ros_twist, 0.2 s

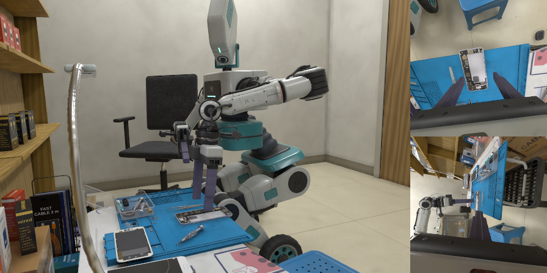R 329 187 108, 18 92 -35, -7 -34 -94, 0. L 370 491 56, 12 0 -99, -2 100 0, 87. Camera 631 1286 373, -32 -93 -16, -94 33 -3

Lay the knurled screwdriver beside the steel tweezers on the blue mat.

right_twist: {linear: {x: 0.000, y: 0.000, z: 0.000}, angular: {x: 0.00, y: 0.00, z: 0.00}}
right_gripper: {position: 0.000}
left_twist: {linear: {x: 0.000, y: 0.000, z: 0.000}, angular: {x: 0.00, y: 0.00, z: 0.00}}
left_gripper: {position: 0.087}
